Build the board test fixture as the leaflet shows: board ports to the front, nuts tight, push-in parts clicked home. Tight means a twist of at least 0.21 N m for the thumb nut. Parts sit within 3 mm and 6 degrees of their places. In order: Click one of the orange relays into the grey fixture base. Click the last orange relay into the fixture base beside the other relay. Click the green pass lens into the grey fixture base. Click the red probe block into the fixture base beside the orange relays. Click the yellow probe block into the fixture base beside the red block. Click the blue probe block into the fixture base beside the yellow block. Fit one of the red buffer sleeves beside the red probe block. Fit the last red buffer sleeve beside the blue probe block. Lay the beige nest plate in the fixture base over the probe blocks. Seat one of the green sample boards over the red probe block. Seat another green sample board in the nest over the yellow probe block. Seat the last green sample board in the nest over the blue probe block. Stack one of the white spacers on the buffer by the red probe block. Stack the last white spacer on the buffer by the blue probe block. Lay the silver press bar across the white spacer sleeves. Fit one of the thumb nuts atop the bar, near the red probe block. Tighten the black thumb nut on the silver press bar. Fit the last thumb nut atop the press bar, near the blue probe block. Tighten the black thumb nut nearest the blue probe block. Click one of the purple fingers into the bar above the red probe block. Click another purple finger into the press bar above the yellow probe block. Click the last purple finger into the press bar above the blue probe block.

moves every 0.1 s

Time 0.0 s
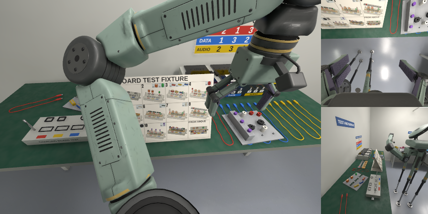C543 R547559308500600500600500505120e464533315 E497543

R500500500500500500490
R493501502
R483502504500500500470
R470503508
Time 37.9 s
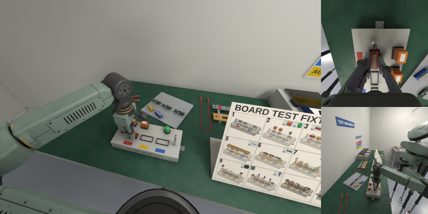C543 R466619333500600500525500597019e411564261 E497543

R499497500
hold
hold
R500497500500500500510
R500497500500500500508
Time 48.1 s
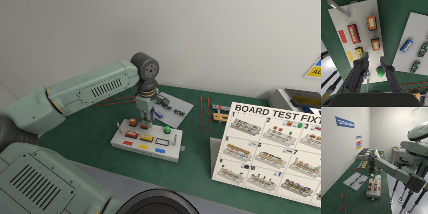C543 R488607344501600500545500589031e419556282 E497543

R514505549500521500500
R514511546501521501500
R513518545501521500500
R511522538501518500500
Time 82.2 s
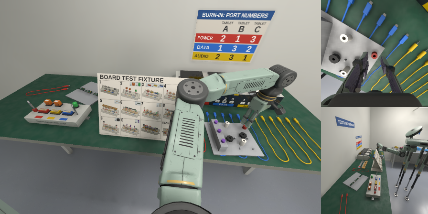C541 R610620357500600500588500548033e523563331 E523541

hold
hold
hold
R500508500
R500516500
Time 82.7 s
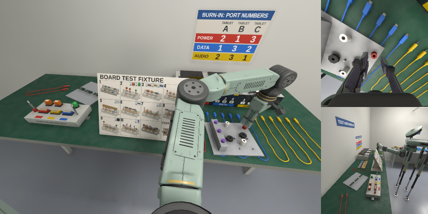C541 R610620357500600500588500548033e524564331 E523541

R499519501
R499516501
R499509500
hold
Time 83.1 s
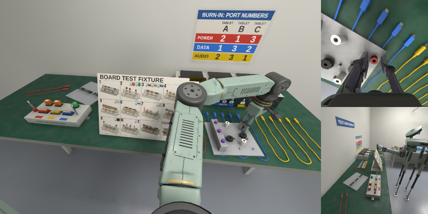C541 R610627357500600500588500548033e523567332 E523541

R500500500
R500500500500500500467
hold
hold
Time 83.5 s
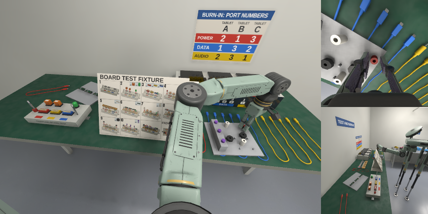C541 R610627357500600500588500548027e523567332 E523541

hold
hold
hold
hold
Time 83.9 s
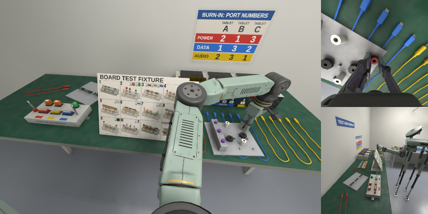C541 R610627357500600500588500548018e523567332 E523541

hold
hold
hold
R500490500
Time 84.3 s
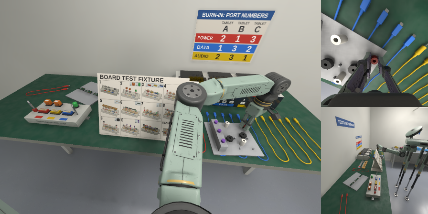C541 R610627357500600500588500548017e523567332 E523541

R501479500
R502469500
R505463501500499500500
R509458502
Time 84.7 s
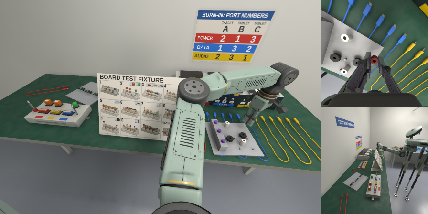C541 R610615357500600500588500548017e525562331 E523541

R512454502500498500500
R513453503500498500500
R513451503500498500500
R513453502500498500500
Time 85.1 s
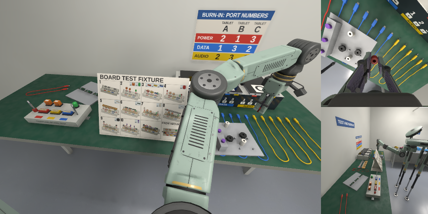C541 R616595359500600499586500551017e534553326 E523541

R512457502501498500500
R509468502
R506480501500499501500
R503490501500499500500
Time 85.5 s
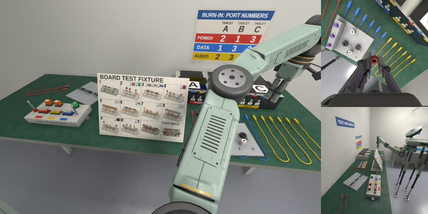C541 R620581359500600499585500552017e544547319 E523541

hold
hold
hold
hold
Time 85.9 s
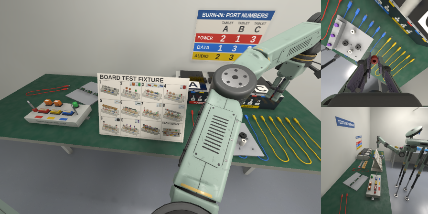C541 R620580359500600500585500553017e544547319 E523541

B500503505
B500507514
B500513525
B499518535
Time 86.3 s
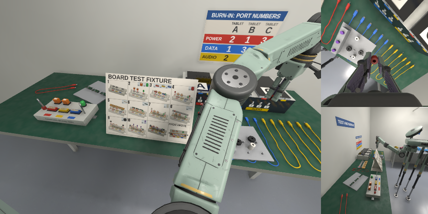C541 R620580359500600500585500553017e546547318 E523541

B499523545
B498527553
B498531561
B498534566
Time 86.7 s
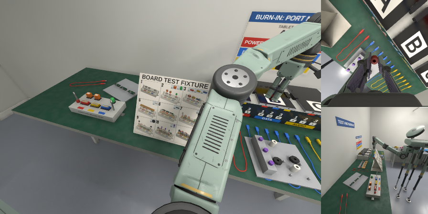C541 R620580359500600500585500553017e549547317 E523541

B497537572
B497538575
B496540579
B497540579
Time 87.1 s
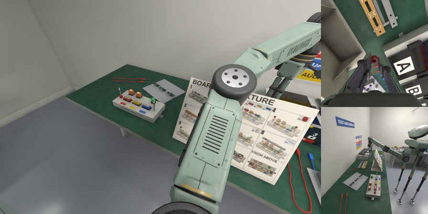C542 R620580359500600500585500553017e550547316 E523541

B497540579
B497539576
B497538575
B497537572
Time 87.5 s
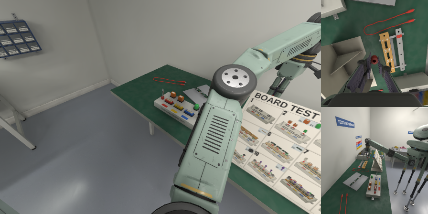C542 R620580359500600499585500553017e549547316 E523541

B497533564
B498529556
B499525549
B499520541
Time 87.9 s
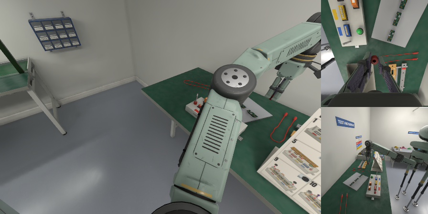C542 R620580359501600499585500553017e547547318 E523541

B499515531
B500511522
B500506511
hold
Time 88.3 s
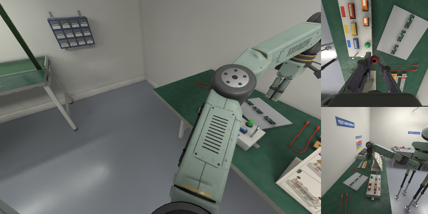C542 R620580359501600499585500553017e544547319 E523541

hold
hold
hold
hold
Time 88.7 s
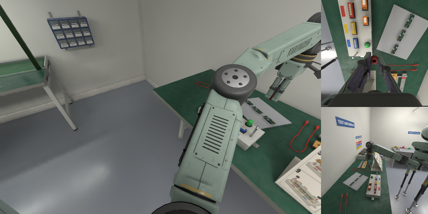C541 R620580359500600500585500553017e544547319 E523541

hold
R499501498
R493506491
R486512482
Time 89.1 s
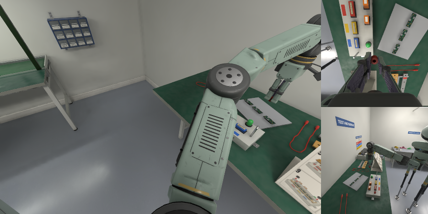C541 R618582357500600500585500553017e541547320 E523541

R478518472500499500500
R473523465499498500500
R471526463
R473527466498499500500
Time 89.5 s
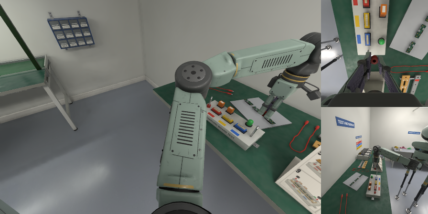C541 R607592343501600501584499554017e521548327 E523541

R483524478
R493520490
R499512497
hold
